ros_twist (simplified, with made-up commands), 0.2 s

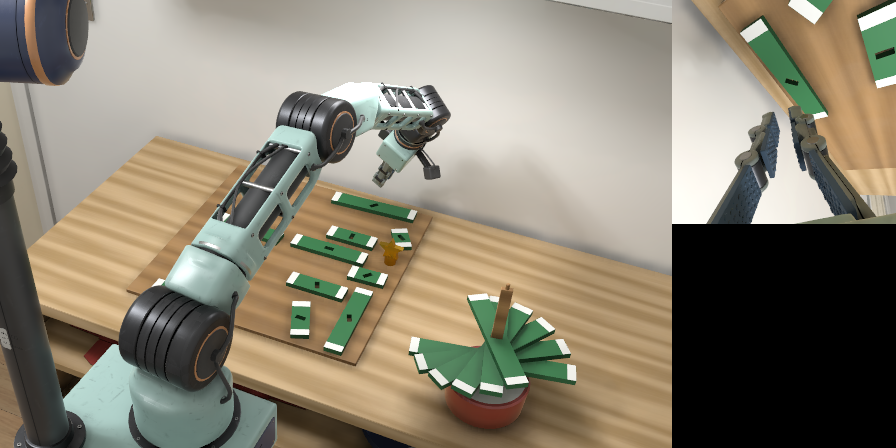R 795 -5 120, 39 37 -85, -91 28 -30, 15. Base. Camera -583 -447 1105, 73 29 -61, 39 -92 4

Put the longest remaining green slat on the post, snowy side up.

twist: {linear: {x: 0.093, y: 0.074, z: -0.135}, angular: {x: 0.00, y: 0.01, z: 0.06}}
gripper: {position: 0.015}
cmd_vel: {linear: {x: 0.000, y: 0.000}, angular: {z: 0.00}}
